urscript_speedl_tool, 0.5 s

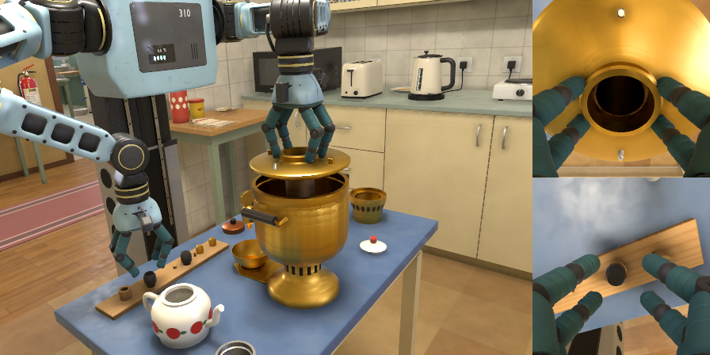R -261 400 697, 0 100 1, -86 0 -51, 33, tips 19 -24 131, 19 25 131, -19 25 131, -19 -25 131. L 46 193 696, 0 100 0, 77 0 -64, 55, tips 19 35 130, 19 -36 131, -19 -35 131, -19 34 131. Base. Camera 476, -2 33 95, 100 6 0

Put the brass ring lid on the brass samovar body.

speedl(in_tool([0.000, 0.000, 0.000, 0.00, 0.00, 0.00]), a=5) # right
rq_move(179) # right
set_thumb([0.000, 0.000, 0.000]) # right
set_index([0.000, 0.000, 0.000]) # right
set_middle([0.000, 0.000, 0.000]) # right
set_ring([0.000, 0.000, 0.000]) # right
speedl(in_tool([-0.001, 0.000, 0.024, 0.00, 0.00, 0.00]), a=5) # left
rq_move(164) # left
set_thumb([0.000, 0.000, 0.000]) # left
set_index([0.000, -0.002, 0.000]) # left
set_middle([0.000, 0.000, 0.000]) # left
set_ring([0.000, 0.000, 0.000]) # left
set_base([0.000, 0.000, 0.000])
